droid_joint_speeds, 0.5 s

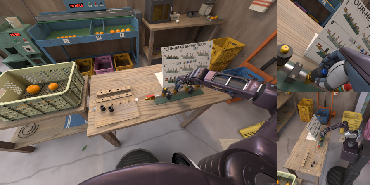R joints 84 77 -100 110 54 -50 53, 487 -337 104, -1 0 -100, 100 -9 -1, 22, tips 12 23 104, 20 58 105, 4 57 105, -8 33 50, -18 33 45. Torso joints 661. Base. Head -9 52. Camera 125 -15 567, 61 -10 -79, -16 -99 0

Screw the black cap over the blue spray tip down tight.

[-0.01, -0.11, 0.00, 0.05, -0.19, -0.40, 0.64, 0.66, -0.006, -0.044, 0.012, 0.004, 0.030, 0.006, -0.001, 0.026, 0.008, -0.002, 0.000, 0.001, -0.001, 0.000, 0.003, 0.004, 0.000, 0.000, 0.000, 0.00, 0.00]
